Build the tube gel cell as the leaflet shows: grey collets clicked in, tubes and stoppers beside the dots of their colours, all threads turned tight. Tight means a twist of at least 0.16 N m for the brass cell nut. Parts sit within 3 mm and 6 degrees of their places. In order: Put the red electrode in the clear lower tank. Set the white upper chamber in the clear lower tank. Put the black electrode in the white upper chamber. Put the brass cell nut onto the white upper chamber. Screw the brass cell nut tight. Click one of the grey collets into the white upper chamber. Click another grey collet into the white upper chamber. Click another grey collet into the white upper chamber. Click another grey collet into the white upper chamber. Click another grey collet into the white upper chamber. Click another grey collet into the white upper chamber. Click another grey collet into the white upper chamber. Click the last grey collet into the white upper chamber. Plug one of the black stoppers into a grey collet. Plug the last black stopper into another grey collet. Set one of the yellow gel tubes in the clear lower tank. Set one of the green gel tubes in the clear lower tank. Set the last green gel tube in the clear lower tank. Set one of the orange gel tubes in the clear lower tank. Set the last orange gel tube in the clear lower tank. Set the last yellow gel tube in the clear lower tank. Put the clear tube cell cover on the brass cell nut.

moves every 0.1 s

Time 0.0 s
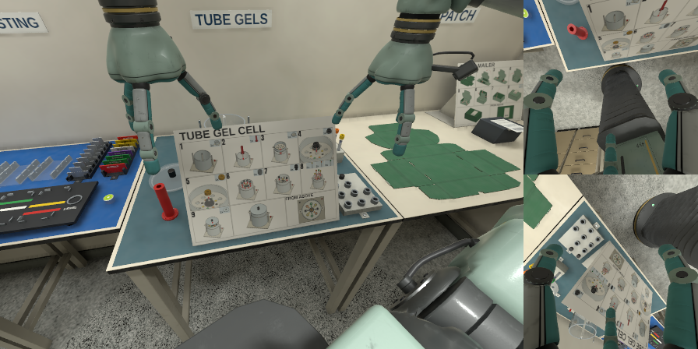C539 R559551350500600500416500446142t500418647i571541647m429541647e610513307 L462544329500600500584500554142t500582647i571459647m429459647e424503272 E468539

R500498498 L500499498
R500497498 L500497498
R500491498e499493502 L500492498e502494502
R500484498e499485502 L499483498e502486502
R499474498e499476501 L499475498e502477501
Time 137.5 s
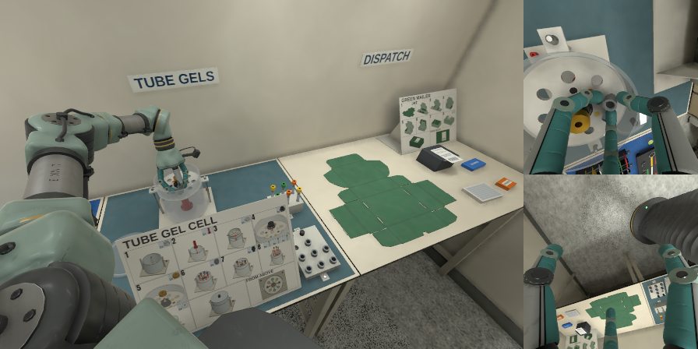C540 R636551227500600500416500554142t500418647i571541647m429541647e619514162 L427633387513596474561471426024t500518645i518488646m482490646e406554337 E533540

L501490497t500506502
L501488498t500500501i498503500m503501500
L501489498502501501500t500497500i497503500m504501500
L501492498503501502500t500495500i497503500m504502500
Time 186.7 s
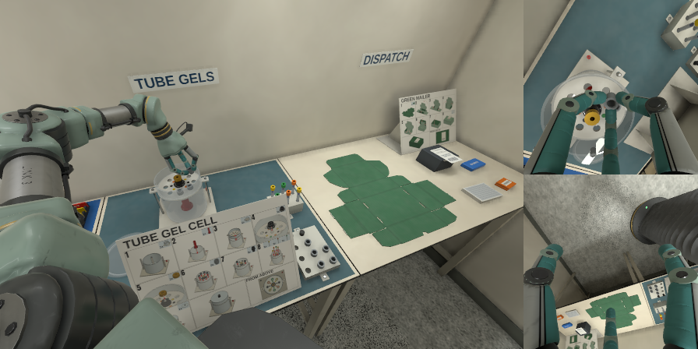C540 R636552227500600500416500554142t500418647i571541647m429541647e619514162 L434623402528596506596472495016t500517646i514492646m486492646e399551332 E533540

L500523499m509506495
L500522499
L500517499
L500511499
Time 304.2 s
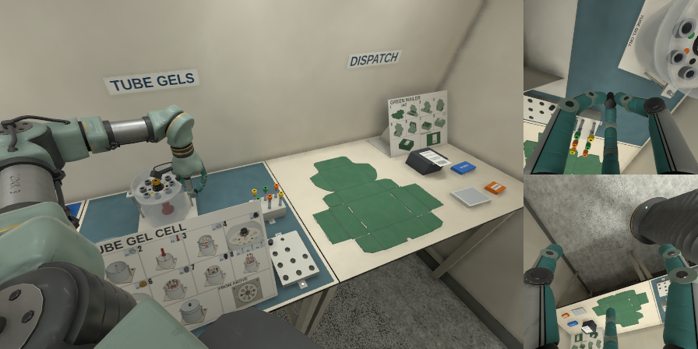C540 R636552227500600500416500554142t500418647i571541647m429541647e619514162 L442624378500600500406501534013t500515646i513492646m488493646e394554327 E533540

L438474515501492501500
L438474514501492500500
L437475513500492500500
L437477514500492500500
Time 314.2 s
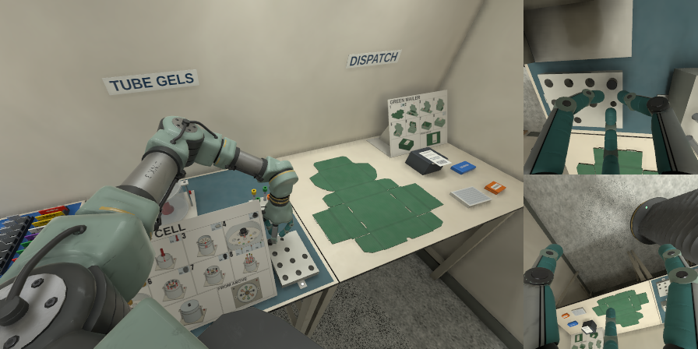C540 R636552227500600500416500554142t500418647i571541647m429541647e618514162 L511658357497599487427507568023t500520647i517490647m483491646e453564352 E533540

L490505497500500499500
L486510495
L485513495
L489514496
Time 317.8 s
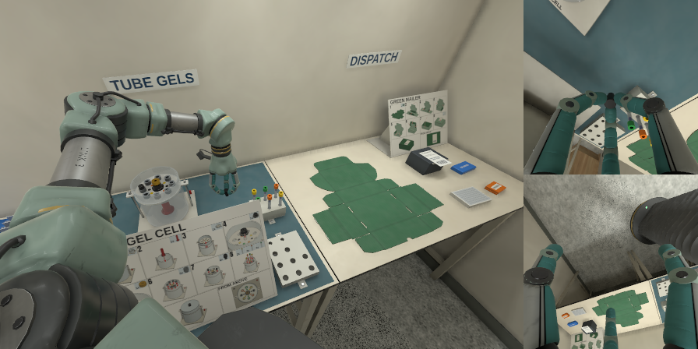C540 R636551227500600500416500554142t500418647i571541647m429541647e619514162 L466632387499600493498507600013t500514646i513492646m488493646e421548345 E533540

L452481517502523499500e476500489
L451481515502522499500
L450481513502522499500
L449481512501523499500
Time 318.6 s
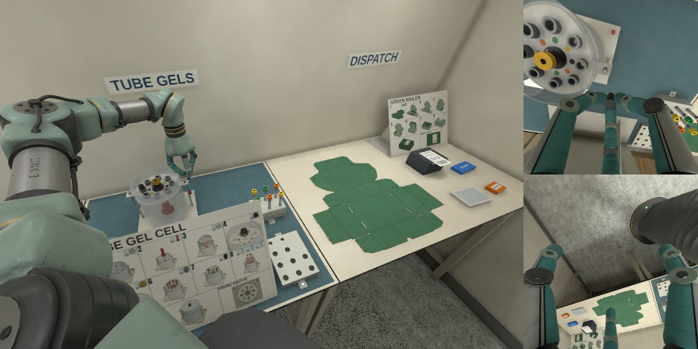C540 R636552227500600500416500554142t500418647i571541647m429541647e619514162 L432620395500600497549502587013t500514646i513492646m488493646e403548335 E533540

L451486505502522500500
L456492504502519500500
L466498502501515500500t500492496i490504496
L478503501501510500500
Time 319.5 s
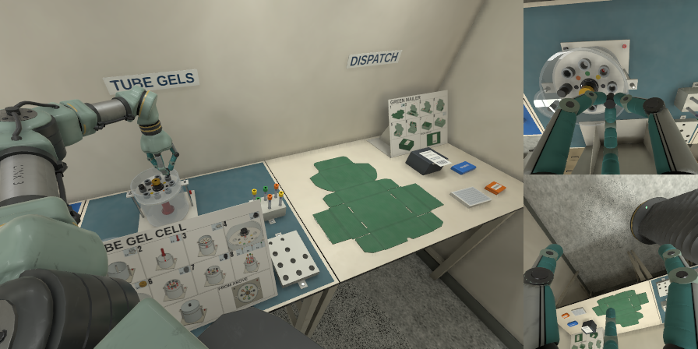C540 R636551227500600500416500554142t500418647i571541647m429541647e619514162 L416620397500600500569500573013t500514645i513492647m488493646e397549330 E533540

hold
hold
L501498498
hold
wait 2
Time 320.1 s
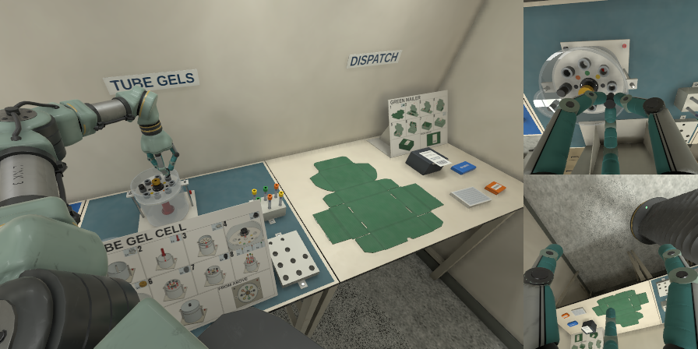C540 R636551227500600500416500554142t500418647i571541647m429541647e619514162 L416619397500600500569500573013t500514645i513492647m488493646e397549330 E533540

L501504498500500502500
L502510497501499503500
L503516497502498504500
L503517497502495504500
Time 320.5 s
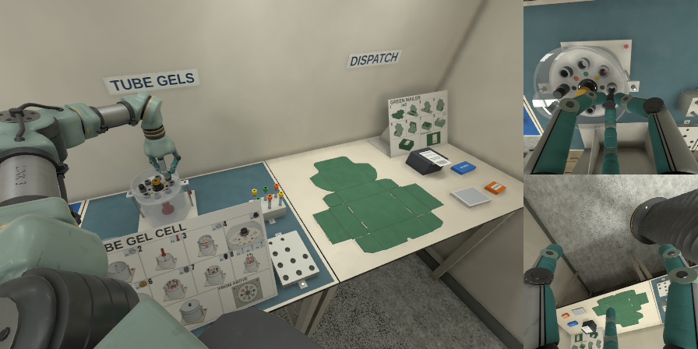C540 R636551227500600500416500554142t500418647i571541647m429541647e619514162 L417623397497600501568501574013t500514645i513492647m488493646e397550331 E533540

L502515498502490503500
L502511499501485502500
L501508499501481501500
L500507499500480500500
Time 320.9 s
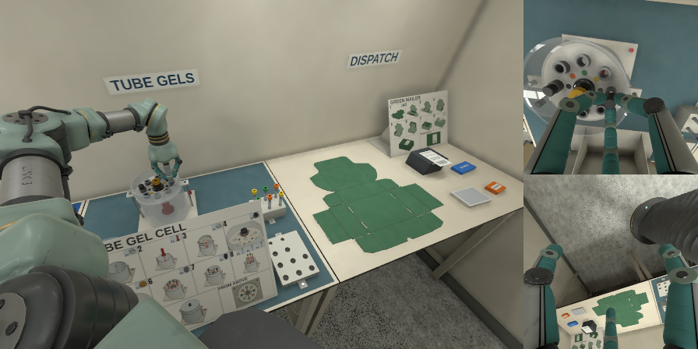C540 R636551227500600500416500554142t500418647i571541647m429541647e619514162 L417628397494600501554502584013t500514645i513492647m488493646e398551331 E533540

L500505499500482500500
L501504498500487500500
hold
L501500498500497500500
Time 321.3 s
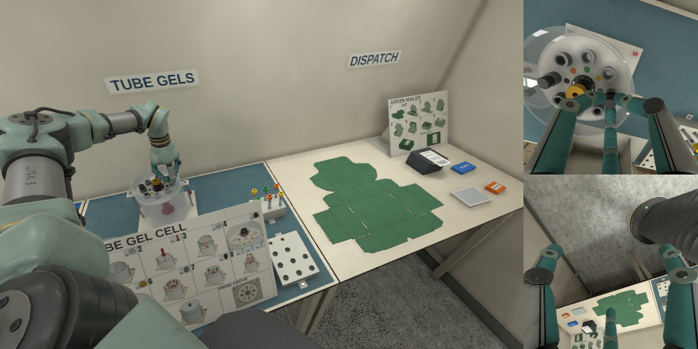C540 R636551227500600500416500554142t500418647i571541647m429541647e619514162 L418630397494600500541502591013t500514645i513492647m488492646e399552332 E533540

Li489504495m510505495
hold
hold
L500499499500500499500t500496498i494502497m505503497
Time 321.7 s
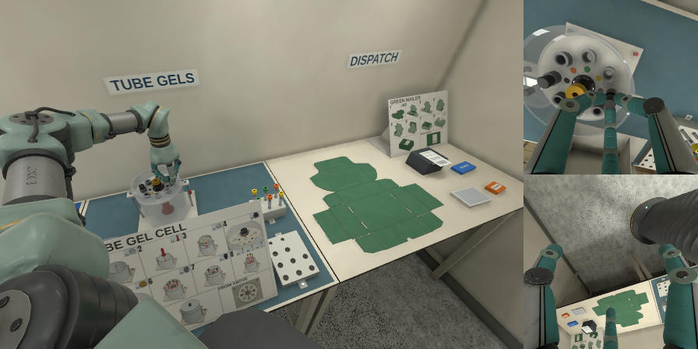C540 R636551227500600500416500554142t500418647i571541647m429541647e619514162 L418630397494600500540503592013t500514645i513492647m488492646e399552332 E533540

L499498499500500498500t500501500i500501500m500501500
L499498499500500497500t500502500i501499500m499499500
L499497498500500497500t500503500i502499500m498499500
L500497499500500497500
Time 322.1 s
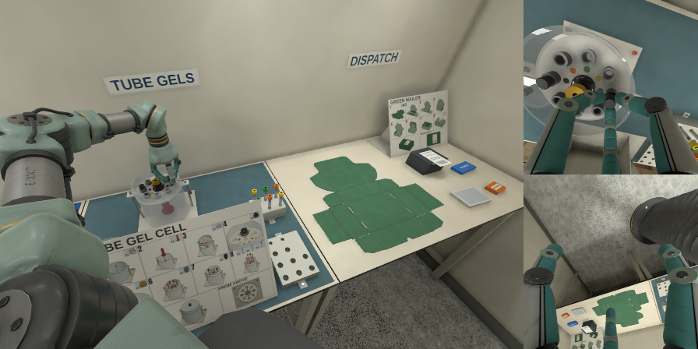C540 R636551227500600500416500554142t500418647i571541647m429541647e619514162 L417630397497600500540502592018t500516645i515491647m486491647e399552332 E533540

L500496499500500497500
L500493499
L500488498
L500481498m499500500
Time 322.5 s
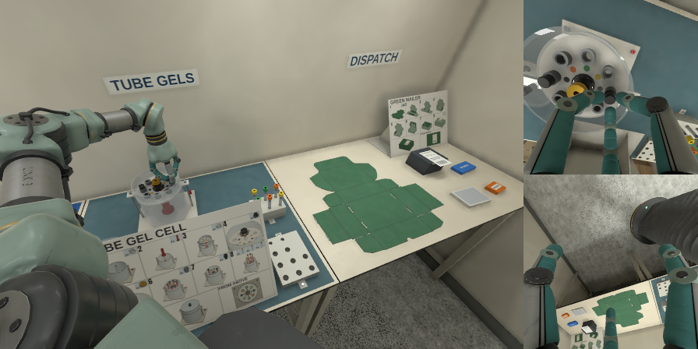C540 R636551227500600500416500554142t500418647i571541647m429541647e619514162 L418627397500600499540501592019t500517645i516491647m485491646e398552331 E533540

L502476498t500502501i501499500m498499500
L514478499500498499500
L530483498500496500500t500502501i501500500
L549492498500493500500m499500500
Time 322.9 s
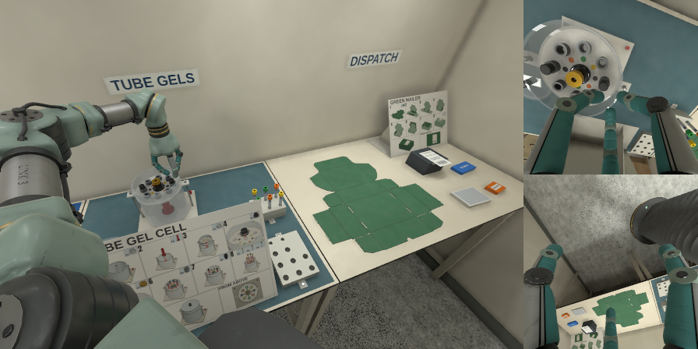C540 R636551227500600500416500554142t500418647i571541647m429541647e619514162 L424621397500600500538500593022t500519646i517490647m484490646e399550332 E533540

L561500497500491500500
L568506497500490500500t500501500
L569509497500490500500
L569510496500491500500
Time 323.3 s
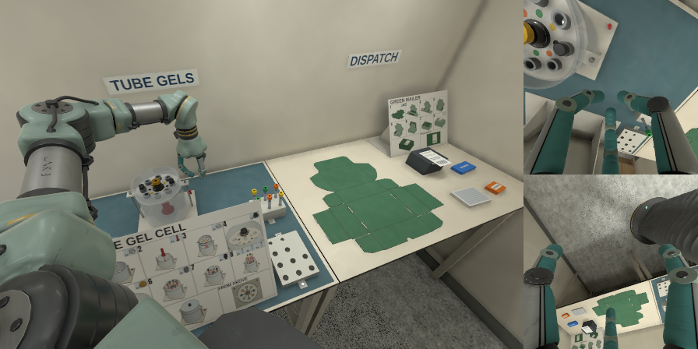C540 R636552227500600500416500554142t500418647i571541647m429541647e619514162 L446623396499600499527501596023t500520647i517490647m483490646e407549338 E533540

L568511496500490499500
L568512496501490499500
L568512497501490499500
L568514497501491500500
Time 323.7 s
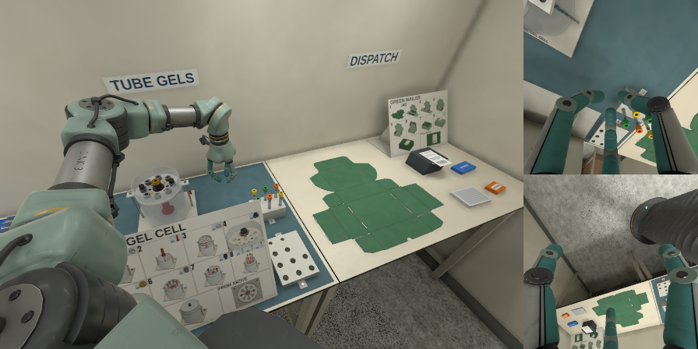C540 R636551227500600500416500554142t500418647i571541647m429541647e619514162 L469627396500600500515500599023t500520647i517490647m483490646e420551345 E533540

L566515497500491500500
L559517497500492500500
L548517497500493499500
L532516498500495499500
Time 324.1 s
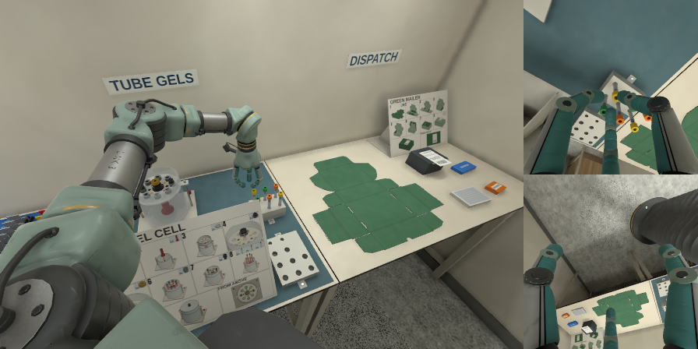C540 R636552227500600500416500554142t500418647i571541647m429541647e618514162 L489634395500600499506501600023t500520647i517490647m483490646e436554350 E533540

L518513498500497499500
L507508499
hold
hold
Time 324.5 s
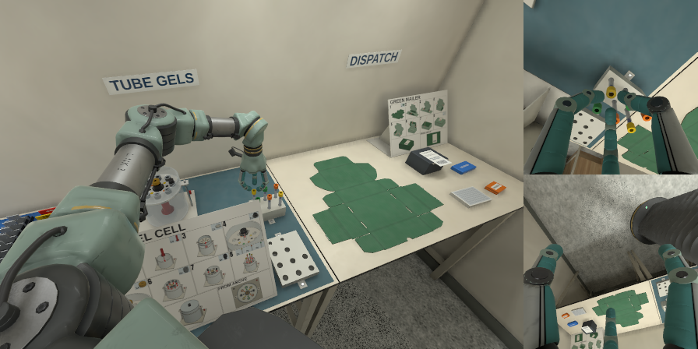C540 R636552227500600500416500554142t500418647i571541647m429541647e619514161 L492637395500600499504501600023t500520647i517490647m483490646e441557351 E533540

hold
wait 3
L498499500
hold
hold
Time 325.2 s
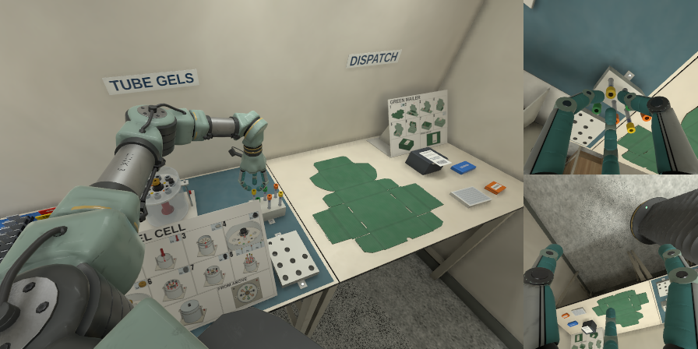C540 R636552227500600500416500554142t500418647i571541647m429541647e618514162 L492637395500600499504501600023t500520647i517490647m483490646e441557351 E533540

hold
L499503499
L499508499
L499514499501499500500
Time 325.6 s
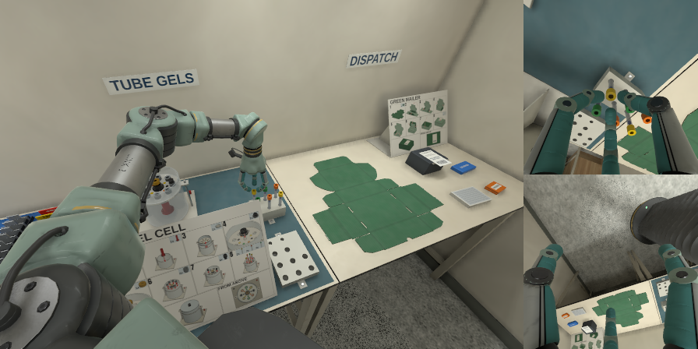C540 R636552227500600500416500554142t500418647i571541647m429541647e618514162 L492638395500600499504501600023t500520647i517490647m483490646e441558351 E533540

L499517499
L499516499
L498513499
hold
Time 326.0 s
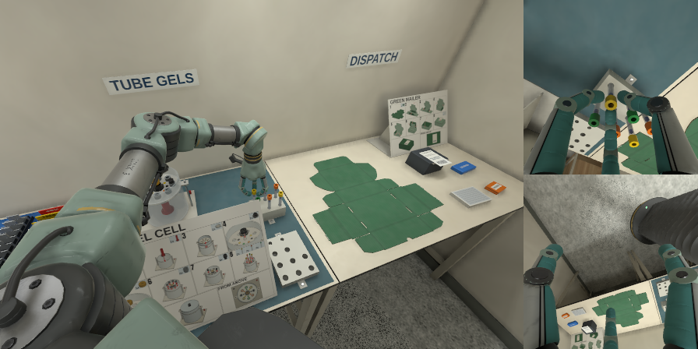C540 R636552227500600500416500554142t500418647i571541647m429541647e618514162 L492644395500600500504500600023t500520647i517490647m483490646e442561351 E533540

hold
hold
L499499499t500496500i496502500m503502500
Lt500495500i495503500m504502500
Lt500495500m504502500
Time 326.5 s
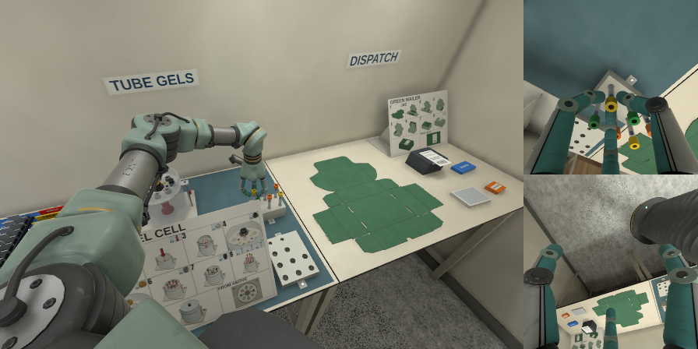C540 R636552227500600500416500554142t500418647i571541647m429541647e618514162 L492645395500600500503500600018t500517647i514492647m485491647e442561351 E533540

Lt500495500i495503500m504503500
Lt500499499i498501499m501501499
Lt500496497i493504496m506504496
Lt500491495i488507492m511507493
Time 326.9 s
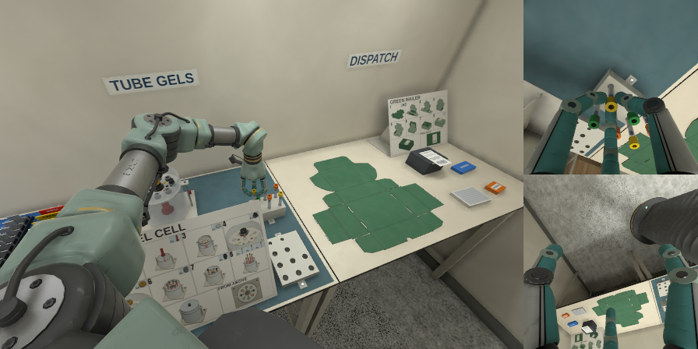C540 R636552227500600500416500554142t500418647i571541647m429541647e618514162 L492645395500600500503500600014t500515646i512493647m487492646e442561351 E533540

Lt500489495i486508492m514508493
L499498499i488508492m513507493
L499492499i488508493
L499484499m512507493
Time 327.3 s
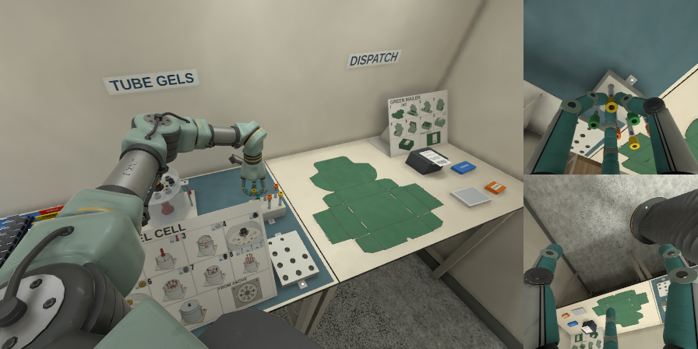C540 R636552227500600500416500554142t500418647i571541647m429541647e618514162 L492644395500600500504500600012t500515646i511493646m488493646e442561351 E533540

L499471499
L499462499
L496459500
L490461500500499500500
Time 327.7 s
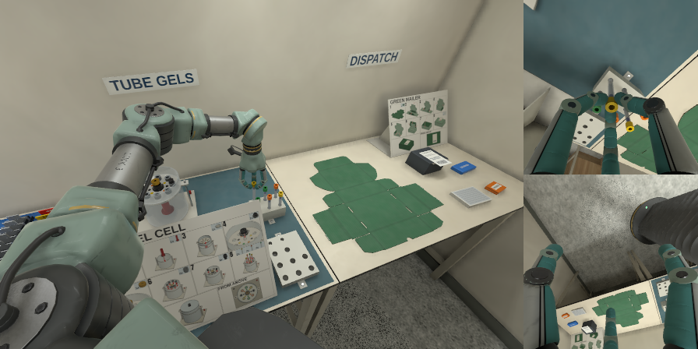C540 R636552227500600500416500554142t500418647i571541647m429541647e618514161 L492634395500600500504500600012t500515646i511493646m488493646e439555351 E533540

L475463502500497500500
L461464503500495500500
L448466505500493500500
L442467505499492500500
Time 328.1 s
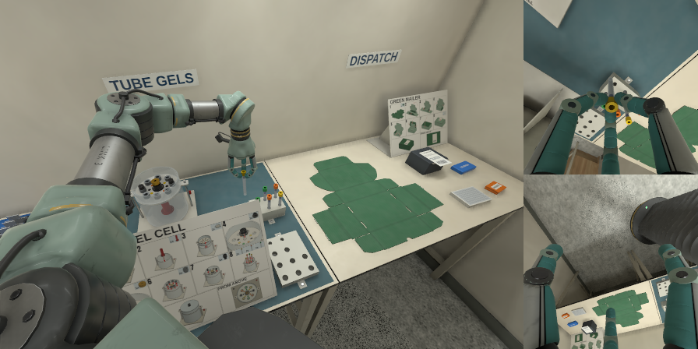C540 R636552227500600500416500554142t500418647i571541647m429541647e618514162 L481621397500600501499499600012t500515646i511493646m488493646e430549349 E533540

L439469505499492500500
L438470506500492500500e466487485
L438471506500492501500e470487485
L438471506500492501500
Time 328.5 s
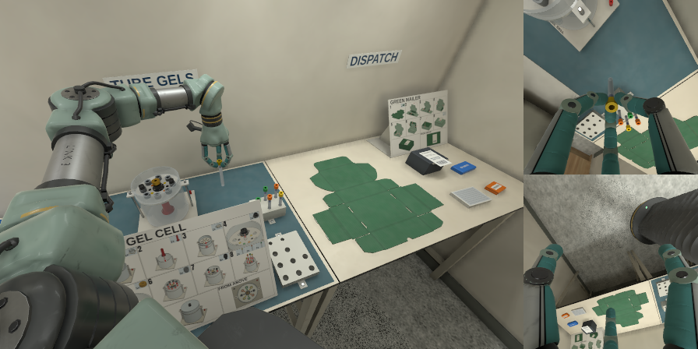C540 R636552227500600500416500554142t500418647i571541647m429541647e619514162 L460612399500600500489500599012t500515646i511493646m488493646e417544343 E533540

L439471505500492501500i489509493m511508493
L438471505500492500500
L438472505500492500500
L437473505500492500500
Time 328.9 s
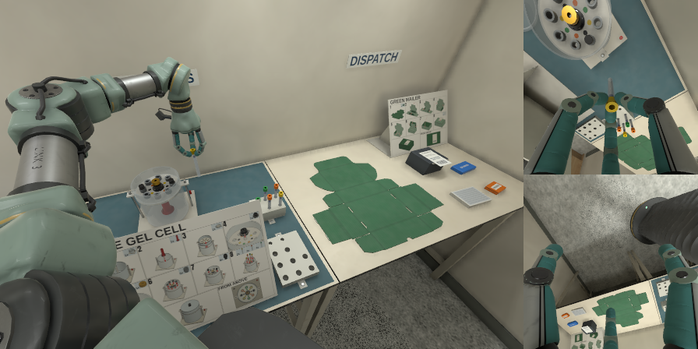C540 R636552227500600500416500554142t500418647i571541647m429541647e619514162 L439602401500600500480500598012t500515646i511494646m488493646e408542337 E533540

L437476505500492501500
L439480505500492501500
L445490505500493501500
L454500504500494500500
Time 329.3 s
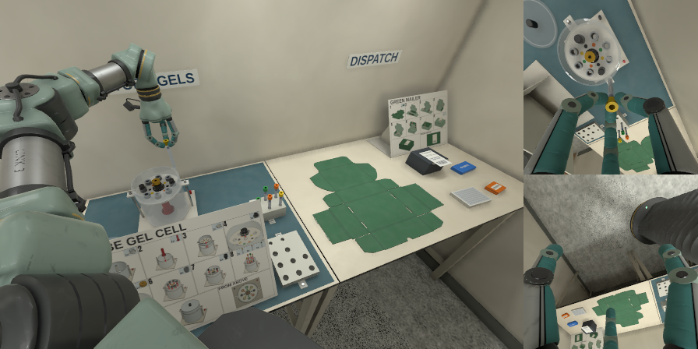C540 R636551227500600500416500554142t500418647i571541647m429541647e619514162 L419595403500600500470500596012t500515646i511494646m488493646e404541334 E533540

L470508502500496500500
L484511500
L495507499
hold
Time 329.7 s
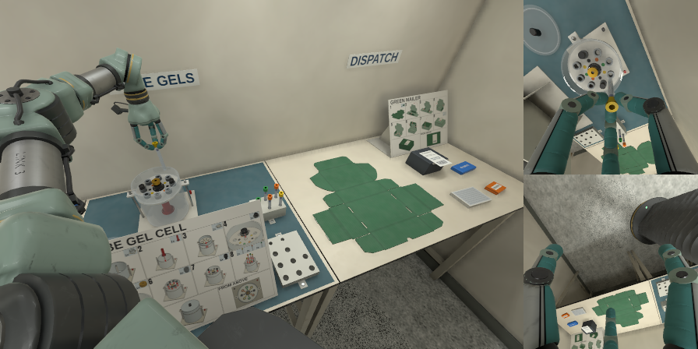C540 R636551227500600500416500554142t500418647i571541647m429541647e619514162 L411599404501600500467500594012t500515646i511494646m488493646e403543334 E533540

hold
hold
Lt500489494m510508494
hold
hold
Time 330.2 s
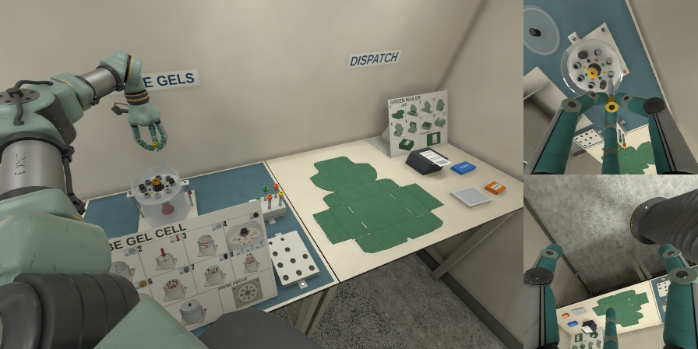C540 R636551227500600500416500554142t500418647i571541647m429541647e619514162 L411599404500600500467500594012t500515646i511494646m488493646e403543334 E533540

hold
L501499498
hold
hold
L500498498
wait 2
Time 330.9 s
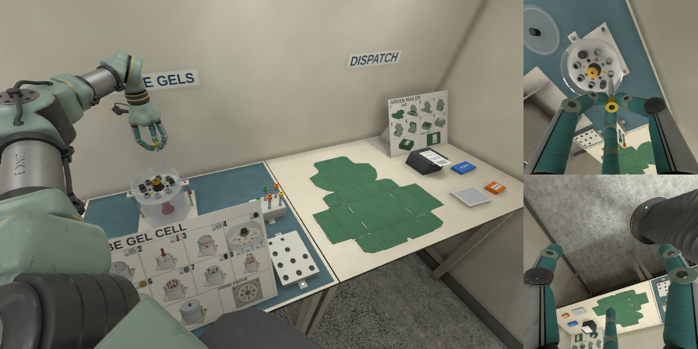C540 R636551227500600500416500554142t500418647i571541647m429541647e619514162 L411599404500600500467500594012t500515646i511494646m488493646e403543334 E533540

L500503498
L500509498
L500516498
L499519499
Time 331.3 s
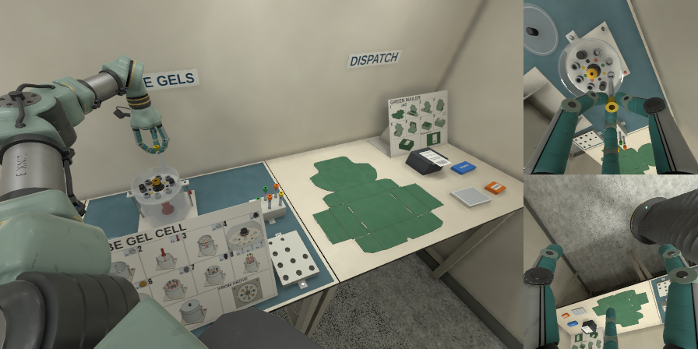C540 R636551227500600500416500554142t500418647i571541647m429541647e619514162 L411603404500600500467500594012t500515646i511494646m488493646e402544334 E533540

L499517499
L499513499
L500509498
L500506498
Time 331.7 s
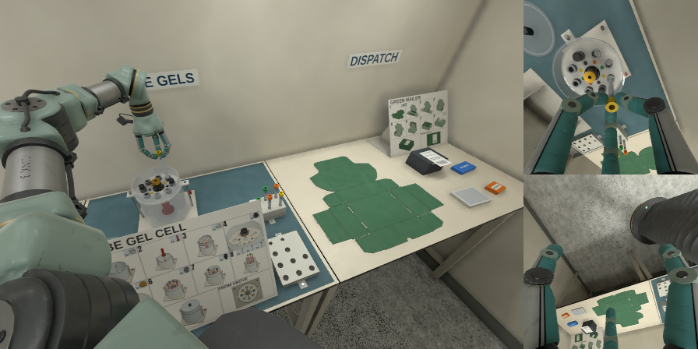C540 R636551227500600500416500554142t500418647i571541647m429541647e619514162 L411608404500600500467500594012t500515646i511494646m488493646e402546334 E533540

L500503498
hold
hold
hold
L500504498i490509494m510508494
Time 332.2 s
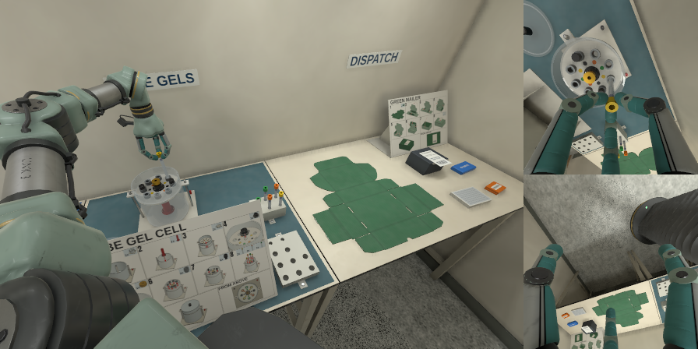C540 R636551227500600500416500554142t500418647i571541647m429541647e619514162 L411609404500600500467500594012t500515646i511494646m488493646e402547334 E533540

L500511498
L501523498
L501533498
L501538497
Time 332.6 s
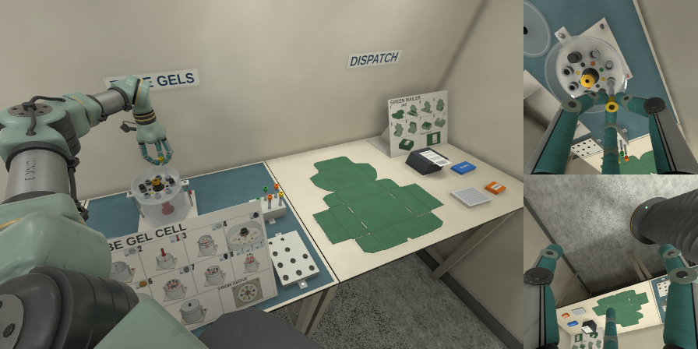C540 R636551227500600500416500554142t500418647i571541647m429541647e619514162 L411616404500600500467500594012t500515646i512494646m488493646e402549334 E533540

L501537497
L500529498
L500521498
L500513498
